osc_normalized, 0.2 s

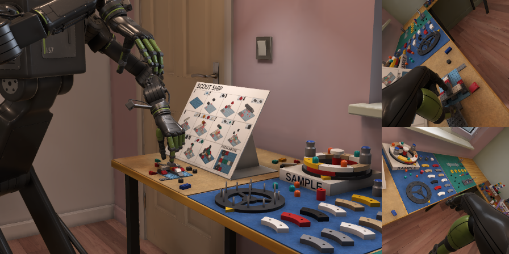R 493 -165 346, 0 0 -100, 100 0 0, 96, tips 15 -12 123, 21 106 124, 4 106 125, -13 107 122, -28 104 102. L 426 111 48, 2 0 -100, -84 55 -2, 21, tips 15 -21 124, 15 -71 125, 7 -43 74, -10 -41 66, -21 -39 59. Base. Camera 1139 -1252 416, -41 89 -17, 91 42 -1

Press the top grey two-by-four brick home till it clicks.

[0.003, 0.000, -0.001, 0.000, 0.000, 0.000, -1.00, 0.000, 0.000, 0.000, 0.000, 0.000, 0.000, 0.000, 0.000, 0.000, 0.000, 0.000, 0.000, 0.000, 0.000, 0.000, 0.010, -0.003, 0.048, 0.000, 0.000, 0.000, 0.53, 0.000, 0.000, 0.000, 0.000, 0.000, 0.000, 0.000, 0.000, 0.000, 0.000, 0.000, 0.000, 0.000, 0.000, 0.000, 0.000, 0.000, 0.000]
